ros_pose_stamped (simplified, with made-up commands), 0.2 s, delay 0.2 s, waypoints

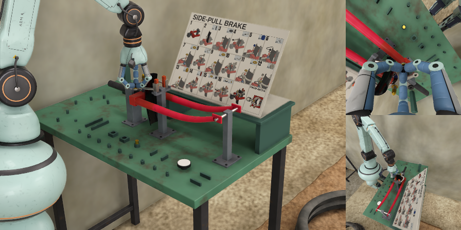R 303 -204 186, 0 0 -100, -1 100 0, 6, tips 0 -11 132, 9 5 132, -10 5 132. Base. Camera -977 -1106 826, 78 46 -43, 50 -87 -3
pose: {position: {x: 0.3031, y: -0.2044, z: 0.1863}, orientation: {x: -0.005, y: 1.000, z: 0.000, w: 0.002}}
gripper: {position: 0.0062}
thumb: {thumb_x: 0.0000, thumb_y: -0.0108, thumb_z: 0.1319}
index: {index_x: 0.0094, index_y: 0.0054, index_z: 0.1317}
middle: {middle_x: -0.0103, middle_y: 0.0054, middle_z: 0.1321}
base: {forward: 0.0000, left: 0.0000, turn_left: 0.000}

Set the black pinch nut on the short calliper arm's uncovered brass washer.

pose: {position: {x: 0.3034, y: -0.2058, z: 0.1861}, orientation: {x: -0.005, y: 1.000, z: 0.000, w: 0.002}}
gripper: {position: 0.0127}
thumb: {thumb_x: 0.0000, thumb_y: -0.0148, thumb_z: 0.1319}
index: {index_x: 0.0134, index_y: 0.0074, index_z: 0.1317}
middle: {middle_x: -0.0133, middle_y: 0.0074, middle_z: 0.1321}
base: {forward: -0.0004, left: 0.0001, turn_left: 0.000}
